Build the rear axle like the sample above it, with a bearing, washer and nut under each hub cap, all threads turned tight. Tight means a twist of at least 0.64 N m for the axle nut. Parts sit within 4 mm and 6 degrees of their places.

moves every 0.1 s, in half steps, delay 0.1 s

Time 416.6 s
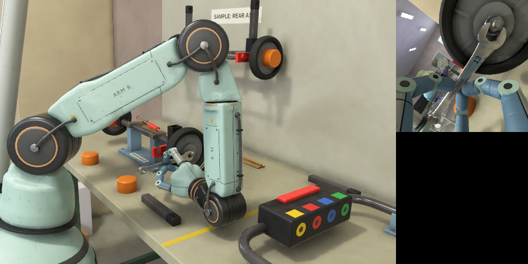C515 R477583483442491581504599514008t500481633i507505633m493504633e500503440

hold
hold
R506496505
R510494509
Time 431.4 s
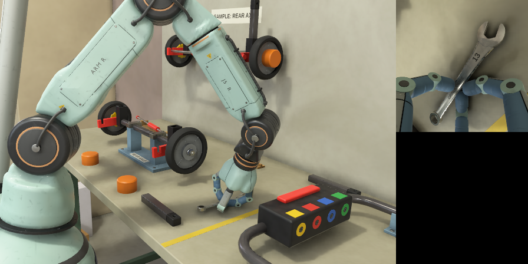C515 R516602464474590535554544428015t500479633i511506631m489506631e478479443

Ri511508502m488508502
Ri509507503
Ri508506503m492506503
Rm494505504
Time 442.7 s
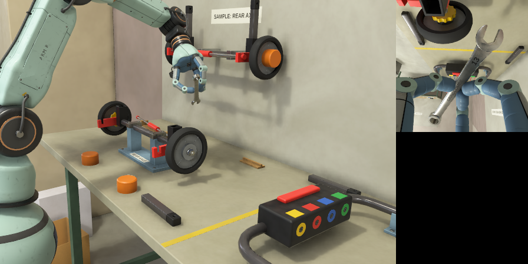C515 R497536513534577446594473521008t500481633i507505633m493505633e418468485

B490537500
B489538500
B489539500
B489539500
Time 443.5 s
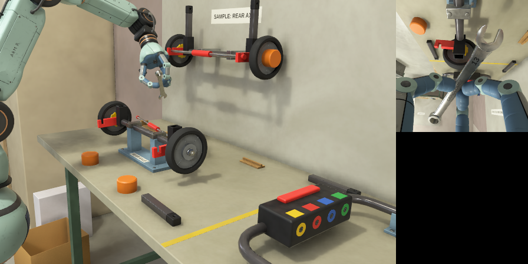C515 R467536537534577445594473521008t500481633i507505633m493505633e387468510

B490539500
B490538499
B490537499
B490536500
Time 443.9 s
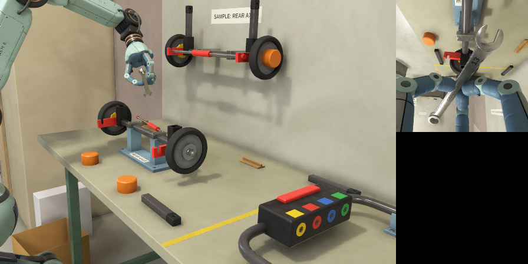C515 R455536547534577445594473521008t500481633i507505633m493505633e377468519

B490536500
B491534500
B491533500
B491531500
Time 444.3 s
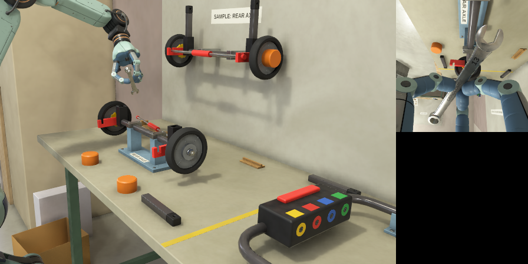C515 R443536557534577445594473521008t500481633i507505633m493505633e364468529

B492529500
B493527500
B493526500
B493524500
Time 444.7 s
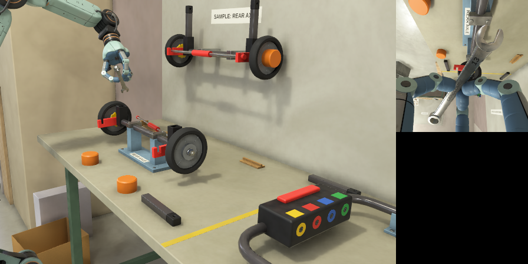C515 R433536565534577445594473521008t500481633i507505633m493505633e354468538

B494522500
B495520500
B495518500
B496516500
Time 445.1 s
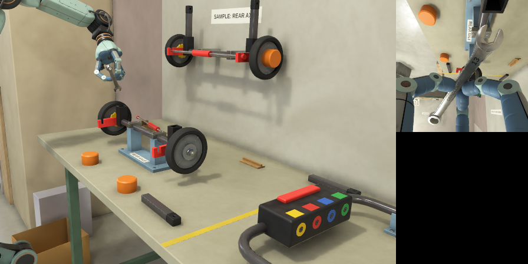C515 R424536572534577445594473521008t500481633i507505633m493505633e344468545

B496514500
B497511500
B498508500
B498506500
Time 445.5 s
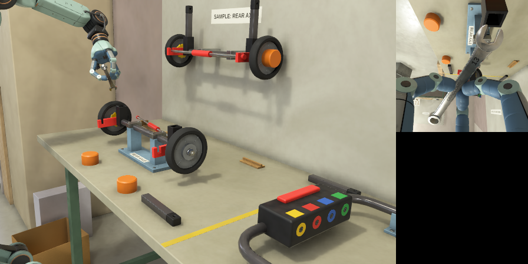C515 R420536575534577445594473521008t500481633i507505633m493505633e341468548

hold
B500502500
B501505500
B503512500
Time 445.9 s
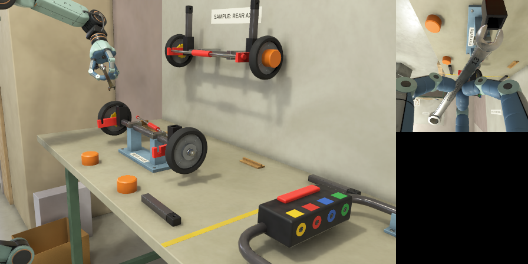C515 R419536576534577446594473521008t500481633i507505633m493505633e339468549

B505519499
B507525499
B508530500
B508532500
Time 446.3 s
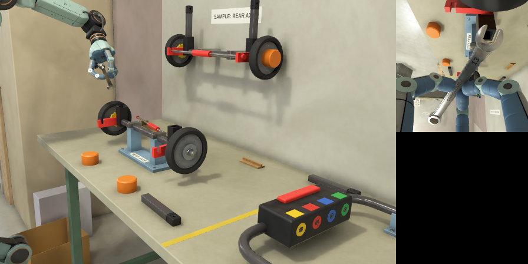C515 R416536585534577446594473520008t500481633i507505633m493505633e336468556

B508532500
B507530500
B506526500
B505521500
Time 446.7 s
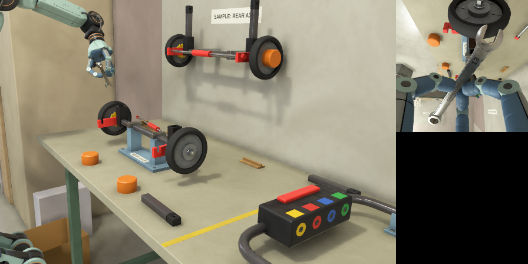C515 R411536598534577445594473521008t500481633i507505633m493505633e331468570

B504514500
B502507500
R503500497500498500500
hold
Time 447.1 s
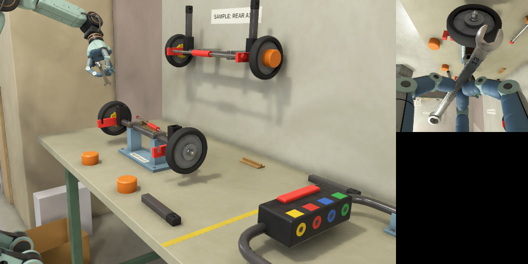C515 R409536604534577445594473521008t500481633i507505633m493505633e329468577

R499500499500500500500
R499500501
hold
hold
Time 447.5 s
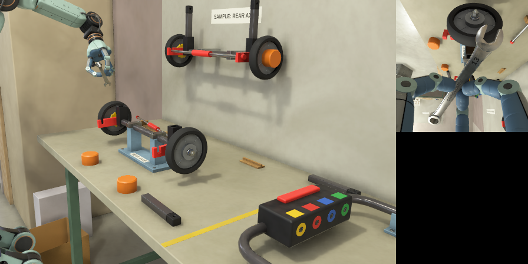C515 R409536603534576445594473521008t500481633i507505633m493505633e329468576

R502506504490492502500
R503514511480484504500
R505522515472478507500
R507526517464474510500
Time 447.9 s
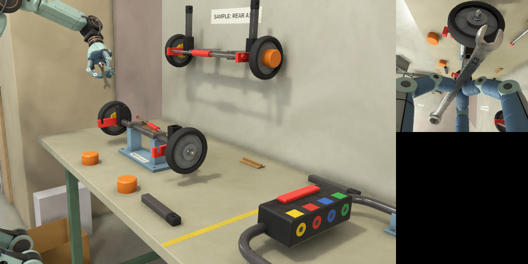C515 R409538604537572441592478531008t500481633i507505633m493505633e330469578

R507528519461472511500
R507528519460474512500
R505528518460476512500
R507530517458478513500
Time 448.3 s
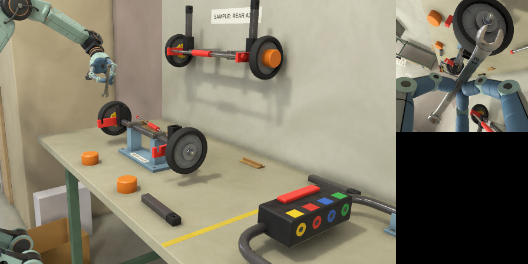C515 R411543608544556430585498553008t500481633i507505633m493505633e334475587

R505530518457480515500
R508530518457482515500
R508530518457484518500
R507528517457486518500
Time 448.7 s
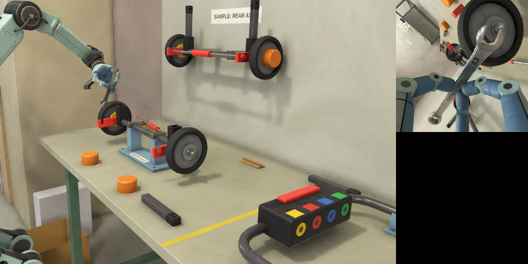C515 R413550612551535421573531561008t500481633i507505633m493505633e339485599

R507528517456488516500
R507530517456490516500
R508528518457492518500
R507528517457494518500
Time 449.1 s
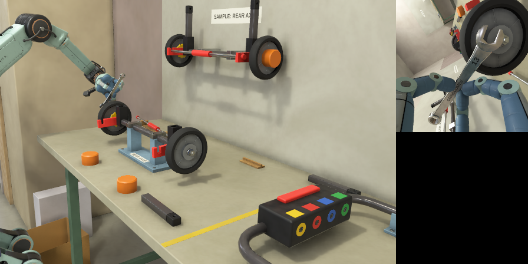C515 R414555615553517417564556553008t500481633i507505633m493505633e342493606

R507530517454496518500
R508528515457498518500
R510520504468498514500
R512512492479500508500
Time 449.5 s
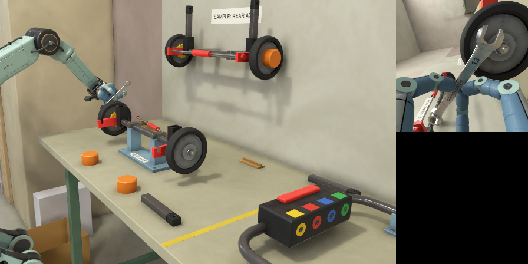C515 R416561619555497416553578532008t500481633i507505633m493505633e346506614

R510504492
R504502496497500500500
hold
R500500500
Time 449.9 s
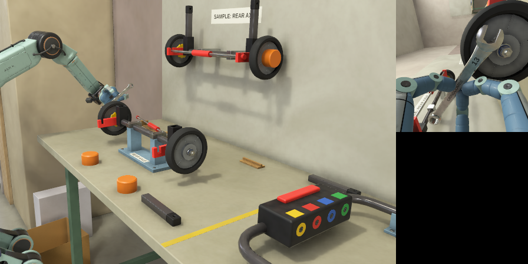C515 R418562617555493417551581527008t500481633i507505633m493505633e348509614

R503500503
R517502505
R536506508499502499500
R546508509497504497500
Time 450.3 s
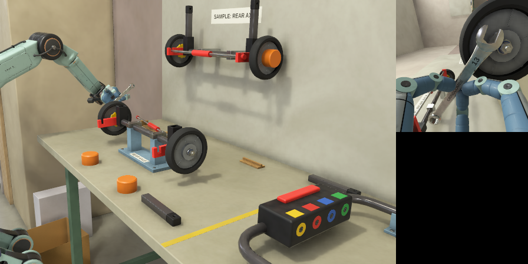C515 R420562618554493416552581527008t500481633i507505633m493505633e349510615

R544510510498504496500
R534514507
R521518500499500499500
R508518497
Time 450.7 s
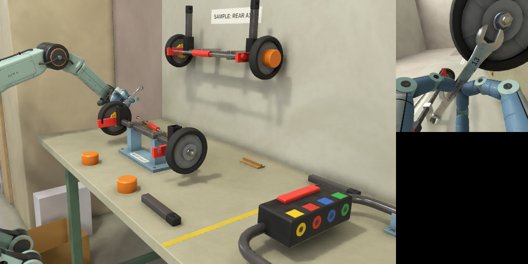C515 R429565620552491415554580524008t500481633i507505633m493505633e354520616

R498514493
R494508492
R493504493
R494502497
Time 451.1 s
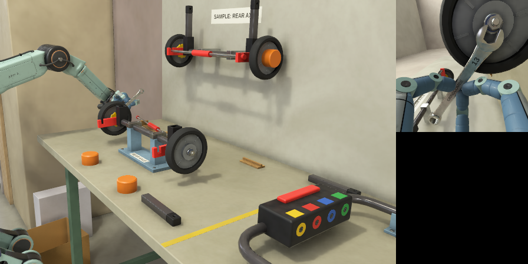C515 R429567618552490415554580524008t500481633i507505633m493505633e354521616

R496500499
R497500497
R497502497
hold
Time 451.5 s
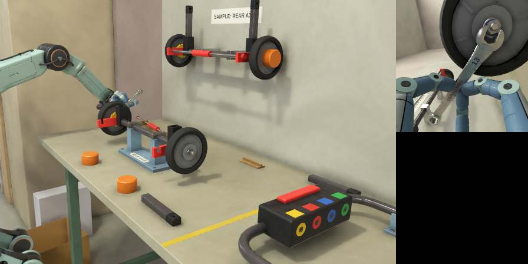C515 R428568618552490415554580524008t500481633i507505633m493505633e354521616

hold
hold
R494502495
R490504491
R493504493
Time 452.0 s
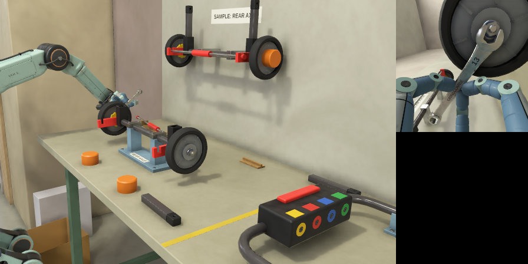C515 R427568617552490415554580524008t500481633i507505633m493505633e354520616

hold
hold
hold
R497494497508498497500t500504498i496496497m504497497
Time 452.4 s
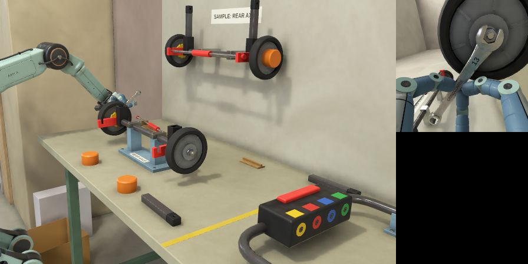C515 R426569616552490415554580524008t500481633i507505633m493505633e354519616

R496490496517494493500t500503498i497497497
R494488495517496491500m503497497
R494490495514498488500
R497494497
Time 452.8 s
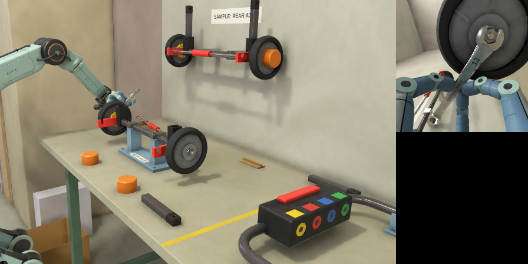C515 R426567616554495416557576532008t500482633i507505633m493505633e353515614

Ri497497498m503497498
hold
hold
R496492496504502493500
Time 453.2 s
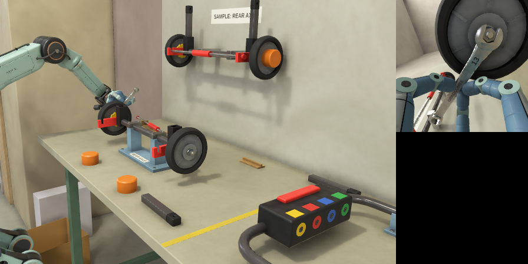C515 R426567615554496416559573535008t500482633i507506633m493505633e352514614

R494488495509502487500
R494492495507500490500
hold
R499496499
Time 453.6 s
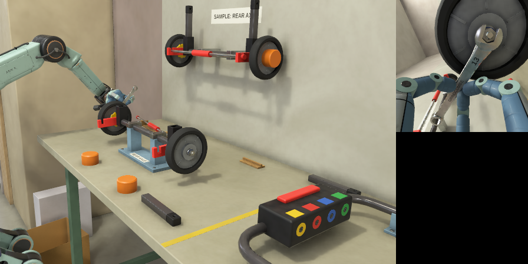C515 R425566615554496416564567538008t500482633i507506633m493506633e352512613

hold
hold
R496494496504500496500
R494492495507500490500
R494490495507500490500
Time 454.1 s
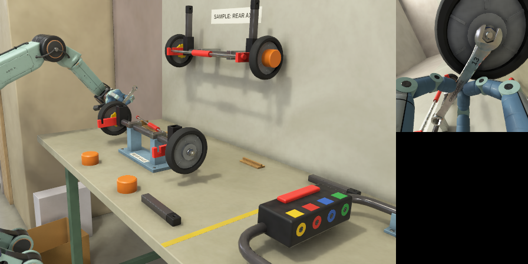C515 R424565615554497416565565539008t500483633i507507633m493507633e352512613

R494492495507500493500
R494492495504502496500i496495497
R496494496
hold
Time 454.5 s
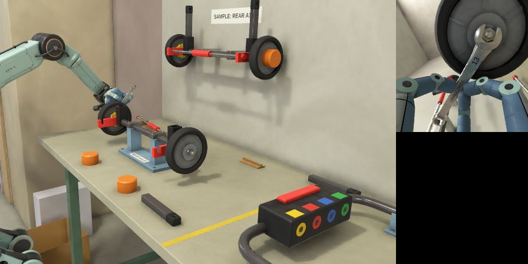C515 R424564615553497415568560541009t500483632i507507634m494508634e351511613

hold
R497494494501500496500
R494492495504500493500
hold
hold
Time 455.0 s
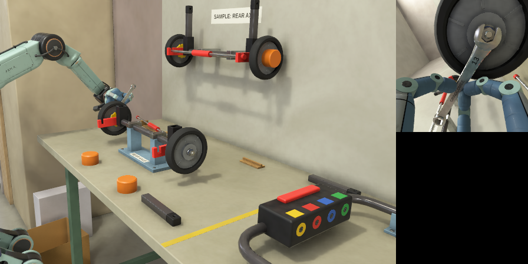C515 R424564614553497415570558542009t500483632i507507634m494508634e351510613

hold
R500498497496500504500
R503502500492500512500
R504504501491500513500
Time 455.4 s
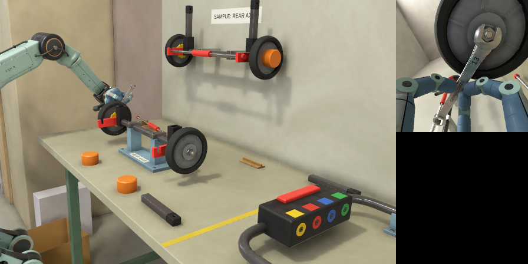C515 R424564614553497416569560541009t500483632i507507634m494507634e351511613

R504504501492500512500
R503504500495500506500
R501502501
hold
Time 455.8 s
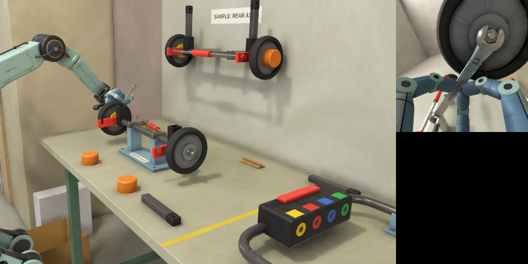C515 R424565615553496416564566538008t500482633i507506634m493505634e352512613

hold
R501502501494504503500t500504498i496496496m504496496
R506504503489506503500t500505497i494495495m506495495
R510498507490504502500t500506497
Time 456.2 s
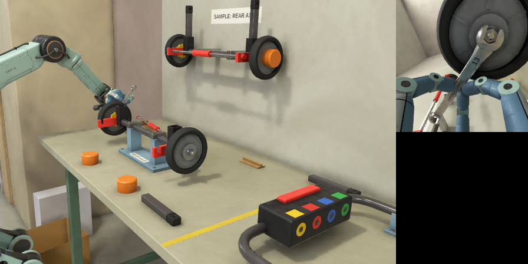C515 R425565615552495415564568536008t500482633i507506633m493505634e352513614

R515492511496502502500
R516488512
R513488512
R509492508
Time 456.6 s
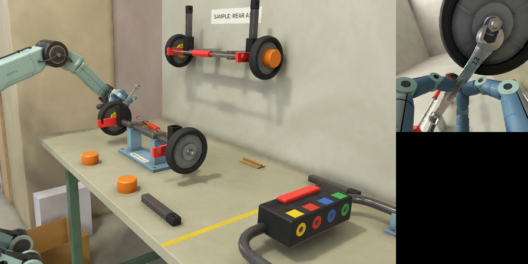C515 R427564617551493414564570532008t500482633i507505633m493505633e354517615

hold
hold
hold
R495494512506500497500
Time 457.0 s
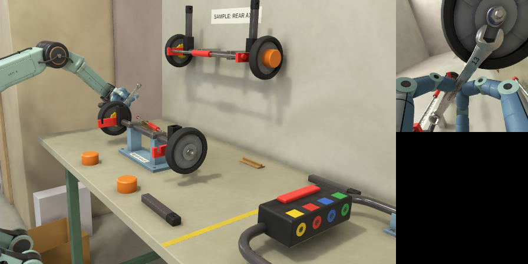C515 R429563618551492414564570532008t500482633i507505633m493505633e354518615

R493490520514500494500
R497484516526500489500
R503482503536500484500
R507480495540502482500
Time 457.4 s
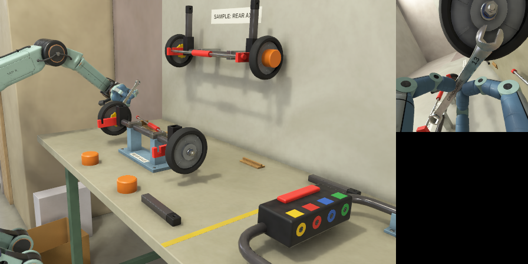C515 R428560621551504414570557543008t500482633i507505633m493505633e352514614

R507478495543504482500
R508478497543506482500
R508478497543508482500
R508480497543508482500
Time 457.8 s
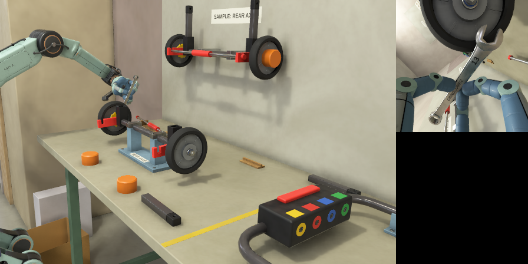C515 R429557620549522416577534554008t500481633i507505633m493505633e351507611

R507480495542510484500
R508480494540514485500
R510480492542516484500
R510482492540516485500
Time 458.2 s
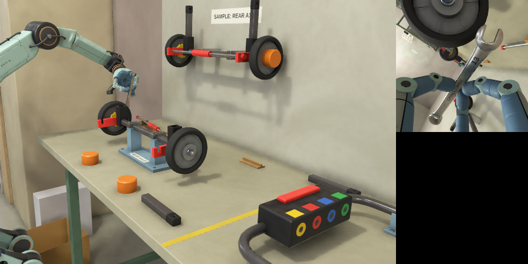C515 R431553619545542422585507553008t500481633i507505633m493505633e350500606

R508484491542518487500
R508488491540520488500
R511488488538520488500
R520490475529518491500
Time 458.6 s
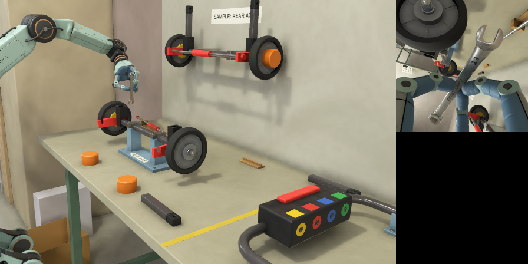C515 R433551618540560431591483538008t500481634i507505633m493505633e349494600

R529494459521512495500
R538510440511506497500
R542522430
R536524439
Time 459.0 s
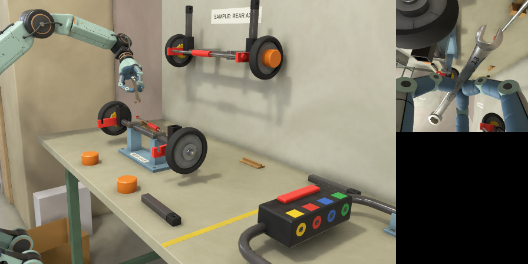C515 R441552605537568437593475528008t500481634i507505633m493505633e352490592

R525518455
R512508478
R503502494
hold
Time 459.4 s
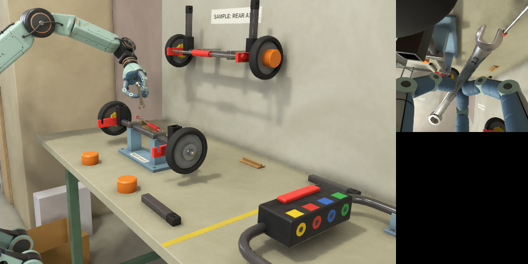C515 R444555599538568437593475528008t500481634i507505633m493505633e353489589

R500500500
hold
B500497500
B499491500
B498485500
B498480500
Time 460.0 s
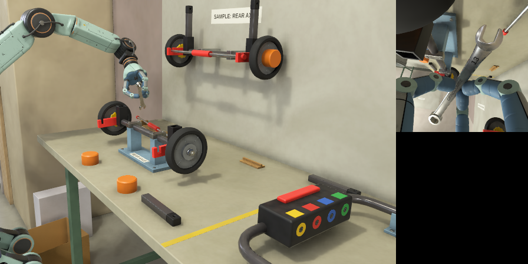C515 R446555596538567436593475528008t500481634i507505633m493505633e355489586

B498476500
B498472500
B497469500
B497466500
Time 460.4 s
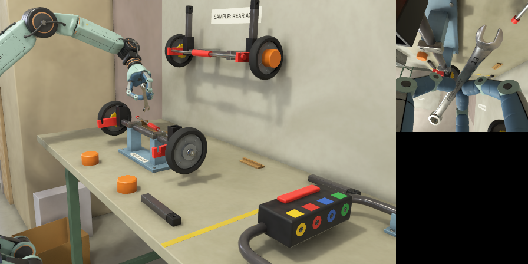C515 R451555588538567436593475528008t500481634i507505633m493505633e359489579

B497464500
B497464500
B497466500
B497469500
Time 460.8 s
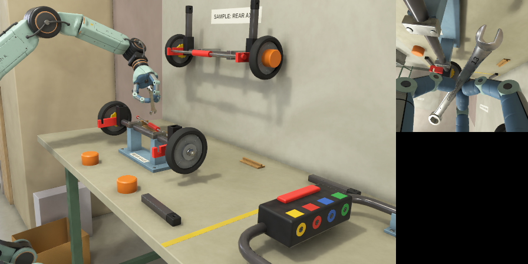C515 R460555574538568437593475528008t500481634i507505633m493505633e367489566

B497471500
B497474500
B498478500
B499484500
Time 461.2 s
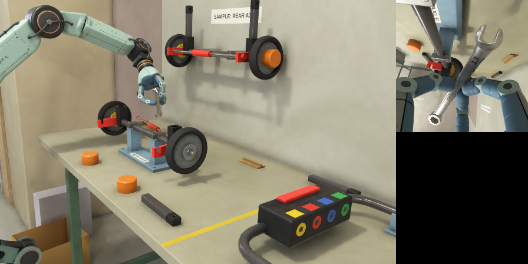C515 R466555563538568437593475528008t500481634i507505633m493505633e374489554

B499490500
hold
B501497500
B505492500
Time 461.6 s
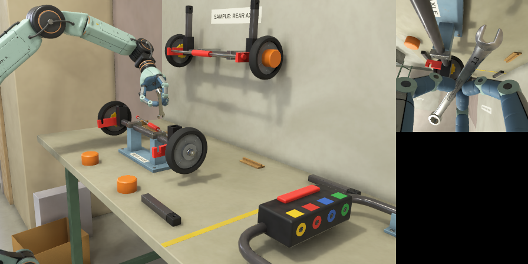C515 R467555560538568437593475528008t500481634i507505633m493505633e376489550

B509484500
B512477500
B515472500
B517469501
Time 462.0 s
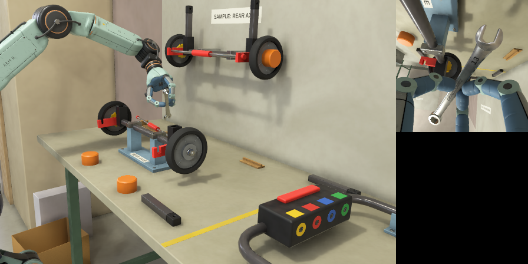C515 R475555556538567436593475528008t500481634i507505633m493505633e383489547

B518467501
B517467500
B516469500
B515473500
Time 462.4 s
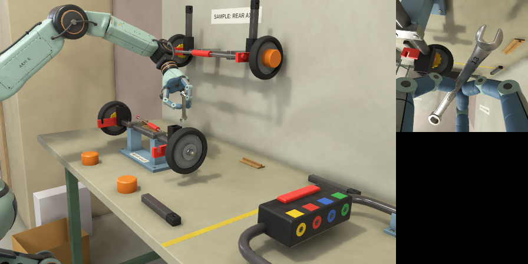C515 R490555549538568437593475528008t500481634i507505633m493505633e397489540

B513478500
B509483500
B505490500
hold
